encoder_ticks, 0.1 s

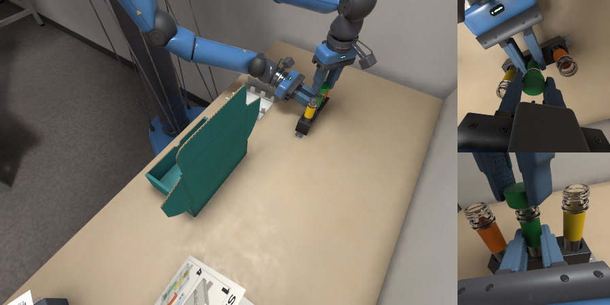R joints -35 14 59 -94 -35 -76, 634 20 77, 98 -1 -21, -1 -100 0, 24. L joints -19 42 57 0 -100 163, 637 21 148, 0 0 -100, 59 81 0, 34. Torso joints 735. Base. Camera 731 -566 617, -33 43 -84, 82 58 -3
1646,2202,2717,976,1645,1179,24,1829,2529,2700,2050,915,3907,34,735,0,0,2048

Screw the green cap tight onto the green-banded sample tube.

1646,2203,2716,977,1646,1178,10,1829,2529,2688,2050,926,3906,24,735,0,0,2048
